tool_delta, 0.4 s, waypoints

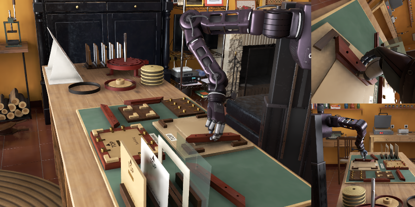R 211 513 1057, -26 96 3, 14 7 -99, 21, tips 13 21 105, 20 55 105, 5 55 105, -9 35 47, -18 35 43. Base. Camera 568, 1 35 94, 100 -2 0

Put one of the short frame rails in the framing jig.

R502508503498500493485t502518495i499491497m500494497r500500500l500500500 B500501500
